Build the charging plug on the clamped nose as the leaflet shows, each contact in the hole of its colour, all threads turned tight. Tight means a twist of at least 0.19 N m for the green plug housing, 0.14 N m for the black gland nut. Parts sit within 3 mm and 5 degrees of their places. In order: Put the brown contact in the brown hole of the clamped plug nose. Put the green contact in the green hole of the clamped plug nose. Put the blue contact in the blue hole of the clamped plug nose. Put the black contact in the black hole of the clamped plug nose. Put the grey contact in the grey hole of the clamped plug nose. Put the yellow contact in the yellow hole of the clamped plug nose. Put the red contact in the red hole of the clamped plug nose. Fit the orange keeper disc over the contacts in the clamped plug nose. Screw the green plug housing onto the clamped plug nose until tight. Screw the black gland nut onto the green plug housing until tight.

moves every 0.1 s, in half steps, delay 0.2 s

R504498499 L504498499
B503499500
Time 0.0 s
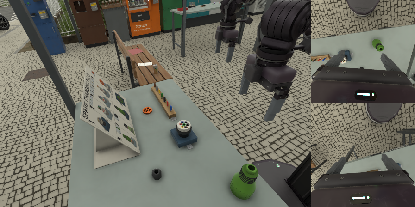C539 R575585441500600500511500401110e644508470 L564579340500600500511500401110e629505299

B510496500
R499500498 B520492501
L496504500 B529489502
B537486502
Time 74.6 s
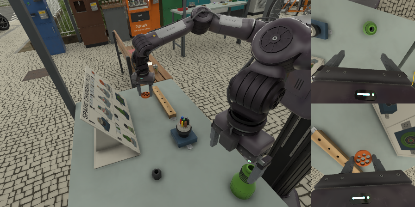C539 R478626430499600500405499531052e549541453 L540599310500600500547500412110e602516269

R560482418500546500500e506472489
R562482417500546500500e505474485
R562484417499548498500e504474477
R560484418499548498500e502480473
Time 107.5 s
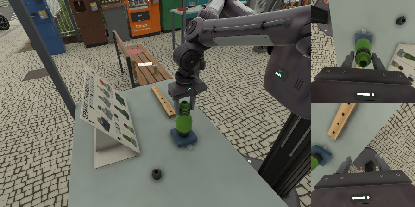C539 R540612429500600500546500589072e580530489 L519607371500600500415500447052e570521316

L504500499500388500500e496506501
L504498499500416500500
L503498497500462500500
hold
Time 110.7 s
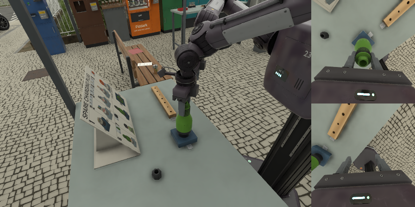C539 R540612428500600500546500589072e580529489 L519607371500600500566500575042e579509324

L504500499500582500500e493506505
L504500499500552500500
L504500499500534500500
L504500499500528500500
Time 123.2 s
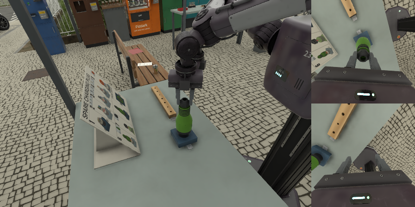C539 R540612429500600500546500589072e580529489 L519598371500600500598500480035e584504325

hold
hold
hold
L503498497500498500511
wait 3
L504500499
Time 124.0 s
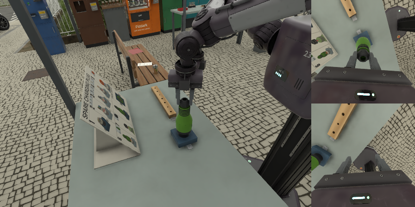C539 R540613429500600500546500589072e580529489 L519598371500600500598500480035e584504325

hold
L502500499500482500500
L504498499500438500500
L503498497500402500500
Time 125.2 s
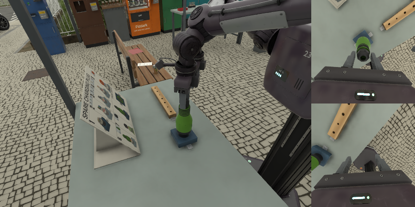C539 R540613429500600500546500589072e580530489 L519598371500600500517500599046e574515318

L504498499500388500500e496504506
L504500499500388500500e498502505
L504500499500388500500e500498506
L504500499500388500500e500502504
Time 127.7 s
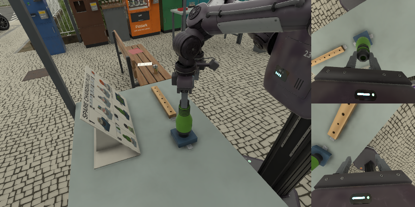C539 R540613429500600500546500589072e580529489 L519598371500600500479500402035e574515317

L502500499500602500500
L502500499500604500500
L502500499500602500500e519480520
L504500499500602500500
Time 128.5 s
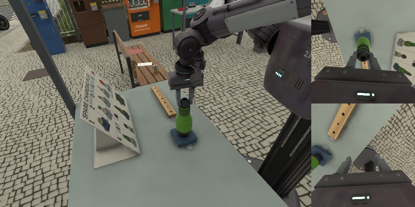C539 R540613429500600500546500589072e580530489 L519598371500600500400500509035e582506324

L504500499500602500500e501500508
L504500499500602500500e498502505
L504500499500604500500e496504506
L504500499500604500500e494504502
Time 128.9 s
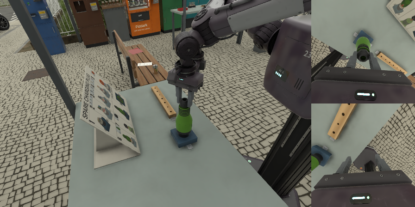C539 R540613429500600500546500589072e580530489 L519598371500600500436500577035e583505325

L504500499500604500500e497504503
L504498499500602500500e497504503
L504498499500604500500e498504505
L504498499500604500500e497504503
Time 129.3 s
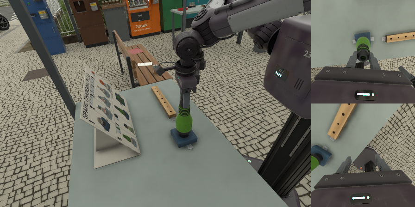C539 R540613429500600500546500589072e580530489 L519598371500600500509500600035e583505325

L504500499500602500500e498502505
L503500497500602500500e498502505
L503500497500604500500e494504502
L503500497500604500500e494506500
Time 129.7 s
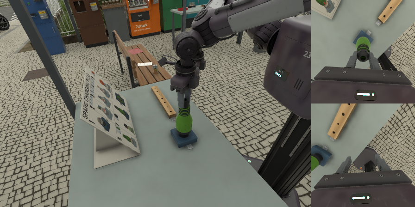C539 R540612429500600500546500589072e580529489 L519598371500600500576500564035e584505326

L503500497500604500500e495504504
L503498497500588500500
L504498499500548500500
hold
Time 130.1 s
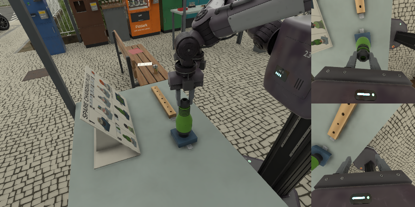C539 R540612429500600500546500589072e580529489 L519598371500600500600500492035e584504326

hold
L503498497500500500511
hold
hold
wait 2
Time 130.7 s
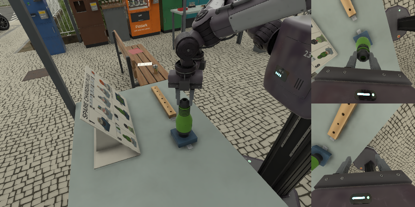C539 R540613429500600500546500589072e580529489 L519598371500600500598500480035e584504326

hold
L502500499500496500500
L502500499500462500500
L502498499500416500500
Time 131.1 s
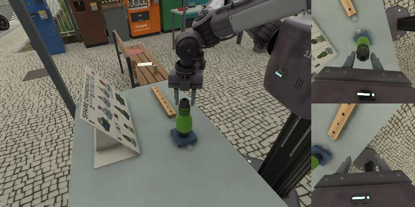C539 R540612428500600500546500589072e580529489 L519598370500600500598500480046e584504326

L501498497500392500500
L504498499500388500500
L504498499501388502500
L504498499501388502500
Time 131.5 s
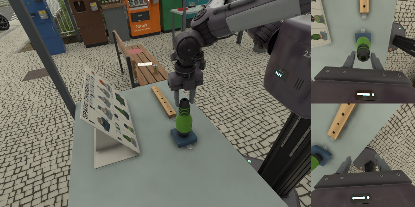C539 R540613429500600500546500589072e580529489 L519598371500600500591500542046e580508322

L504500499500388500500
L504500499499388498500
L503500497500388500500
L501500497500388500500e488516498
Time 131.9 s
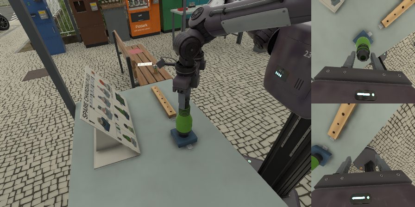C539 R540612428500600500546500589072e580529489 L519598371500600500528500596046e575513319

L503498497500386500500e497504508
L504498499498388501500e502498510
L504498500500388500500e498502507
L504498499500388500500e495506504
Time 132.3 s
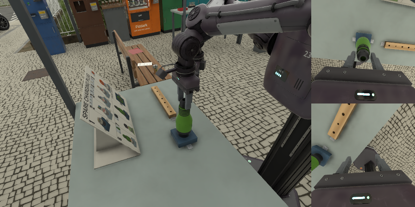C539 R540613428500600500546500589072e580530489 L519598370500600500446500584046e574515318

L503500497500388500500e497504503
L503500497500386500500e500500506
L503498497500386500500e498502505
L504498499500388500500e495504504
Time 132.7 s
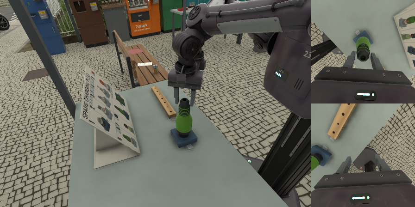C539 R540613429500600500546500589072e580530489 L519598371500600500401500514046e574515318

L502500499500388500500e496504506
L502500499500388500500e500500506
L504498499500386500500e497506503
L504498499500390500500e496506501
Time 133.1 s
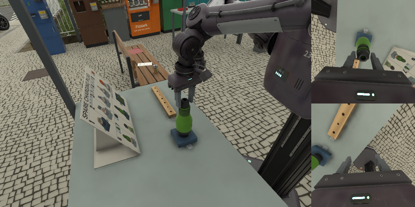C539 R540613429500600500546500589072e580529489 L519598371500600500424500435046e574515318

L503500497500426500500
L503498497500470500500
hold
hold
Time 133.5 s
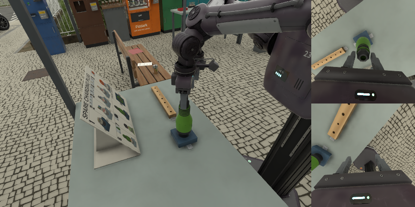C539 R540612429500600500546500589072e580530489 L519598371500600500480500402046e573516318

L504500499500502500460
L504500499500502500460
L504498499501500502460
hold
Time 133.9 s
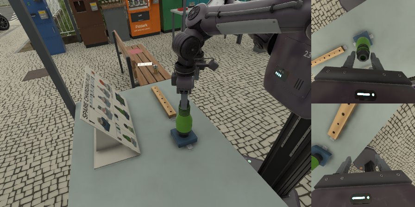C539 R540613429500600500546500589072e580530489 L519598371501600500480500402046e573516318

L501498497500500500500
L502500499500500500465
L502500499500504500500
L501500497500536500500
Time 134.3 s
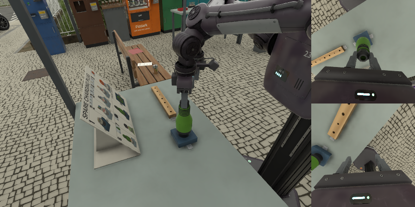C539 R540612429500600500546500589072e580530489 L519598371500600500480500402035e573516317

L502500499500576500500e514482514
L502500499500598500500
L502500499500604500500
L502500499500604500500e518480519
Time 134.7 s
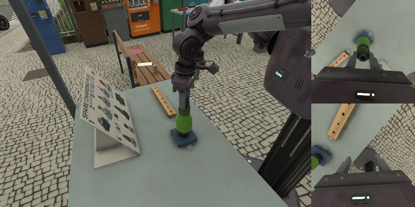C539 R540612428500600500546500589072e580529489 L519598371500600500437500422035e576513319

L502500499500604500500
L502500499500604500500
L502500499501602502500
L502500499501602502500e521482520
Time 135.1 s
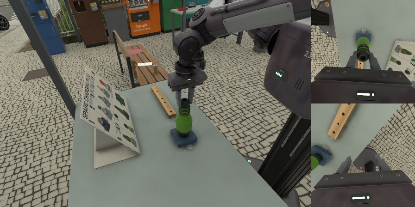C539 R540613428500600500546500589072e580530489 L519598371500600500401500490035e580508323

L504500499500604500500e514488518
L504500499500604500500e503498507
L504500499500602500500e497502503
L504500499500602500500e497504503
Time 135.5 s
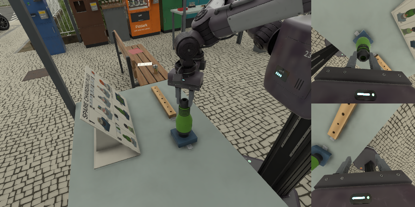C539 R540613429500600500546500589072e580530489 L519598371500600500422500563035e583505325

L504500499500604500500e497502503
L504500499500604500500e497502503
L504500499500604500500e497504503
L504500499500602500500e497504503
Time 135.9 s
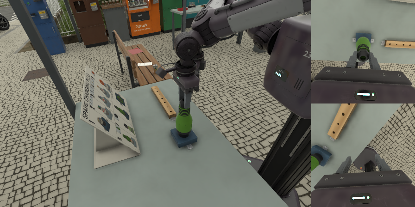C539 R540612429500600500546500589072e580529489 L519598371500600500490500599035e583505325

L504500499500602500500e494504502
L504500499500604500500e497504503
L504500499500604500500e498504505
L504500499500604500500e495506504
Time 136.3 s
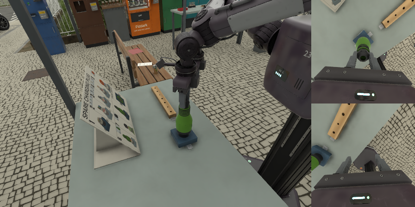C539 R540613429500600500546500589072e580530489 L519598371500600500563500578035e583505325

L503500497500604500500e495504504
L503500497500602500500e496504506
L503500497500600500500e495504504
L503500497500568500500
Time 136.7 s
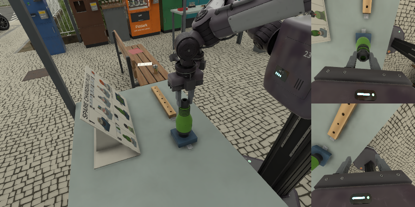C539 R540612429500600500546500589072e580530489 L519598371500600500599500511035e584505325

L503500497500528500500
hold
hold
L503500497500498500511
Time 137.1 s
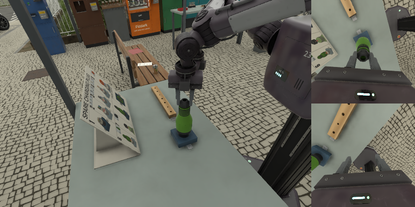C539 R540613429500600500546500589072e580530489 L519598371500600500598500479035e584505325

hold
hold
hold
L502498499500498500500
L502498499500462500500
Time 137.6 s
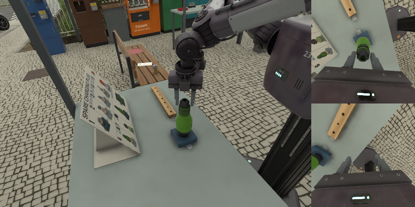C539 R540613428500600500546500589072e580530489 L519598370500600500598500480046e584505325

L502498499500416500500
L502498499500394500500
L504500499500388500500
L504500499500388500500
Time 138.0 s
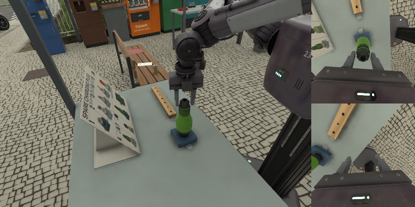C539 R540612429500600500546500589072e580530489 L519598371500600500598500521046e581507323

L502498499500388500500
L503498497500388500500
L503498497500388500500
L504498499498388501500
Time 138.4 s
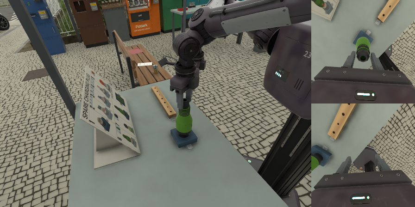C539 R540613429500600500546500589072e580530489 L519598371500600500548500588046e575513319

L504498499498386501500e491512504
L504500499500388500500e500498506
L504500499501388502500e500498506
L504498499500388500500e497504503
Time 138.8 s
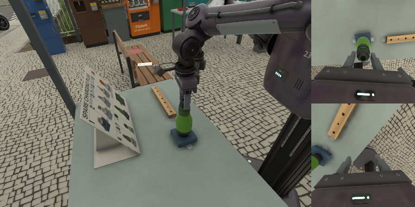C539 R539613428500600500546500589072e580530489 L519598371500600500465500594046e573515318

L502498499500388500500e496504506
L501500497500386500500e498502507
L503500497500388500500e500500504
L504498499500388500500e497504503
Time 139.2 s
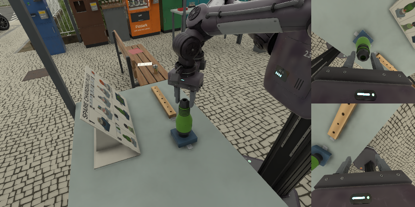C539 R540612428500600500546500589072e580529489 L519598371500600500406500535046e573515318

L504498499500388500500e497506503
L503500497500386500500e498504505
L503498497500386500500e500500504
L504498499500386500500e497502503
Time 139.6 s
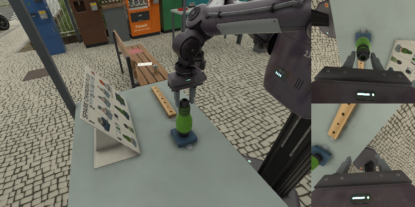C539 R540613429500600500546500589072e580530489 L519598371500600500412500453046e573516318

L504500499500392500500e497504503
L503500497500426500500
L503498497500470500500
L502498499
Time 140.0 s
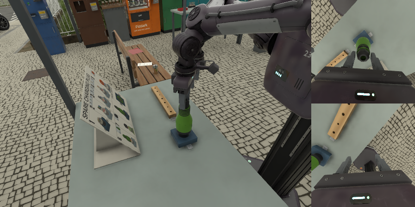C539 R540613429500600500546500589072e580529489 L519598371500600500474500404046e573516318

hold
hold
hold
L504498499501500502460
L503498497501500502460
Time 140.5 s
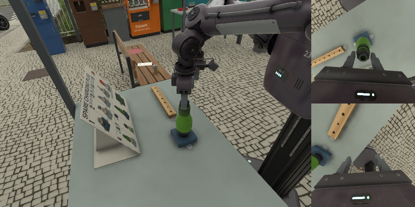C539 R540613429500600500546500589072e580529489 L519598371500600500480500402046e573516318

L503498497500500500460
hold
L502500499500500500460
hold
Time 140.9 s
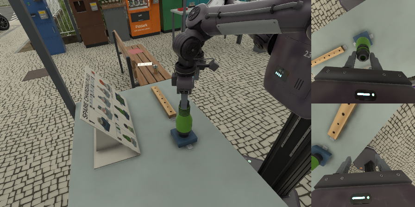C539 R540612429500600500546500589072e580529489 L519598371500600500480500402035e573516317

L504500499500516500500
L504500499500556500500e508490510
L504502499500588500500
L504502499500598500500e517480515
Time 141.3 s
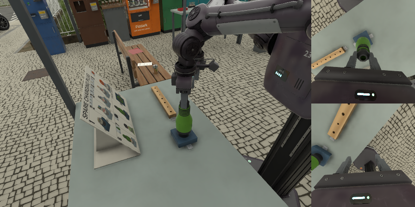C539 R540613428500600500546500589072e580529489 L519598371500600500462500407035e574515318

L504502499500600500500
L504502499500600500500
L504502499500600500500e518482519
L504502499500600500500
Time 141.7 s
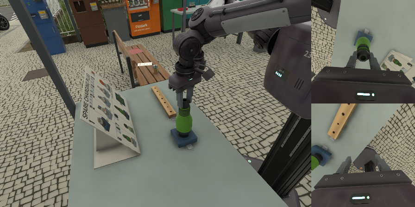C539 R540612429500600500546500589072e580529489 L519598371500600500409500458035e578510321

L504502499500600500500
L504502499500600500500
L504502499500600500500
L504502499500600500500e504496511
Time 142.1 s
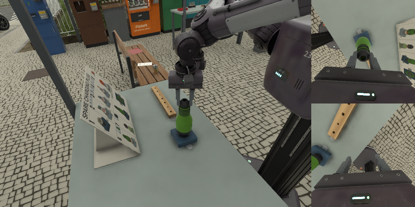C539 R540612429500600500546500589072e580530489 L519598371500600500405500533035e582506324

L504502499500600500500e495504504
L504502499500600500500e494504502
L504502499500602500500e495504504
L504502499500600500500e495504504
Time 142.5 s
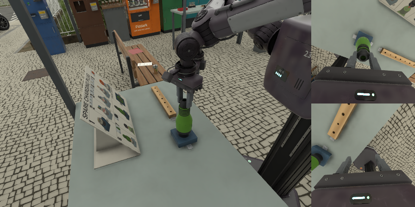C539 R540612429500600500546500589072e580529489 L519598371500600500454500589035e583505325

L504502499500600500500e495504504
L504502499500600500500e497504503
L504502499500600500500e495506504
L504502499500600500500e495504504
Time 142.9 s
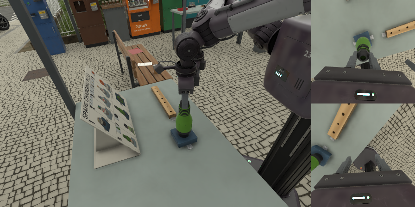C539 R540613429500600500546500589072e580529489 L519598371500600500528500596035e583505325

L504502499500600500500e495504504
L504502499500600500500e495504504
L504502499500588500500e495506504
L504502499500560500500
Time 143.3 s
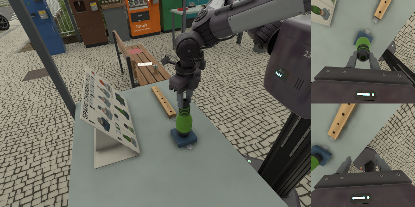C539 R540612429500600500546500589072e580529489 L519598371500600500587500550035e583505325

L504500499500538500500
L504500499500530500500e495504504
L503500497500526500500
L503500497500518500500e491506499
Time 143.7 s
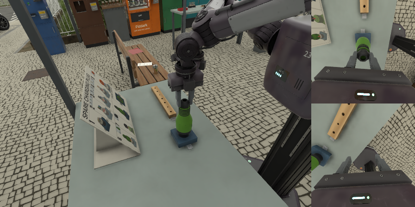C539 R540612429500600500546500589072e580530489 L519598371500600500599500517035e584505325

L504500499500512500500
L504500499500510500500
L504500499500510500500
L504500499500512500500
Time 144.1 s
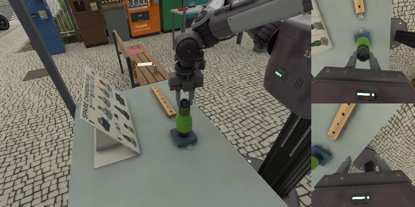C539 R540613429500600500546500589072e580529489 L519598371500600500600500507035e583505325

L504500499500512500500
L504498499500498500500
hold
hold
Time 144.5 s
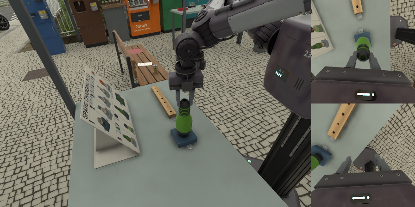C539 R540613428500600500546500589072e580529489 L519598371500600500600500504035e583505325

hold
hold
L504498499500498500525
hold
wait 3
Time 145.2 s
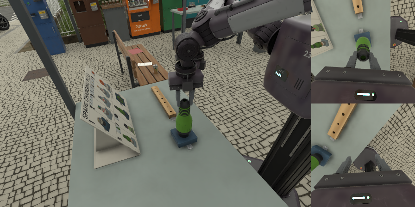C539 R540612429500600500546500589072e580529489 L519598371500600500600500505044e583505325

L501500497
L501492497
L501470497
L506448498
